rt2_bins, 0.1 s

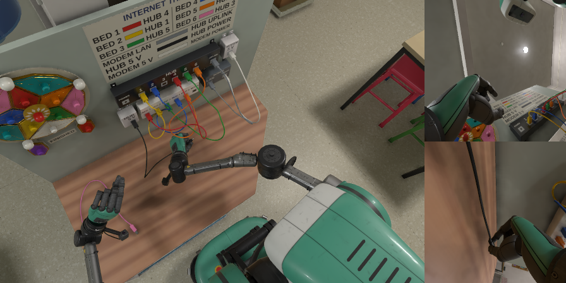R 615 13 29, 12 -76 -63, 99 13 4, 1, tips 15 35 124, 16 57 126, 7 45 63, -10 42 56, -22 41 51. L 512 311 309, 65 -72 26, 52 17 -84, 17, tips 15 -24 124, 15 -69 126, 7 -43 74, -10 -40 66, -21 -39 59. Base. Camera 238 261 1099, 28 -29 -92, -55 -83 9

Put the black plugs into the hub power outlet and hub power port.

0 121 134 132 124 124 148 254 129 130 127 129 126 127 128 128 128 128 128 128 128 128 128 128 128 128 128 128 128 210 128 128 128 128 128 128 128 128 128 128 128 128 128 128 128 128 128 128
